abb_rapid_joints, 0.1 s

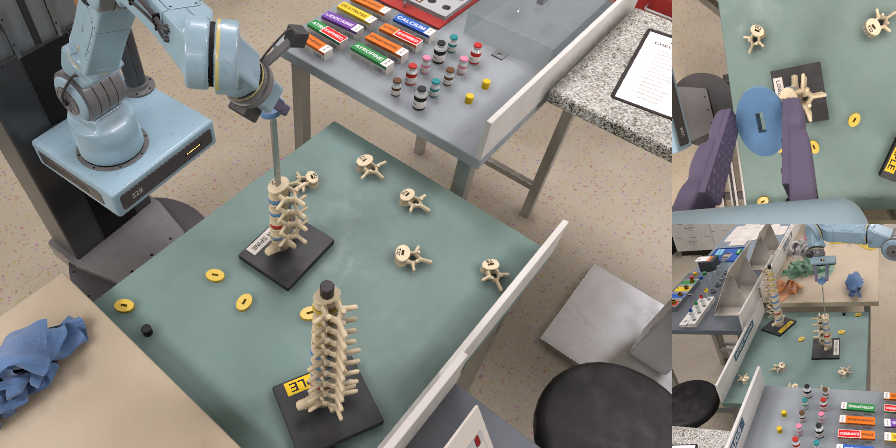R joints 0 30 -21 61 0 127 31, 601 2 382, 1 59 -81, 100 -1 0, 32. Torso joints 386. Base. Camera 1070 -514 967, -35 51 -78, 81 59 2
MoveAbsJ [0.3,29.6,-21.1,60.8,0.0,126.9,31.0], vmax, fine, tool0;
g_MoveTo 32.3;
Set_torso [386.0];
Set_base [0.0,0.0,0.0];

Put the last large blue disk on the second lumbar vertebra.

MoveAbsJ [0.1,29.3,-21.3,62.2,0.6,125.6,31.0], vmax, fine, tool0;
g_MoveTo 0.0;
Set_base [-0.1,-0.1,0.0];
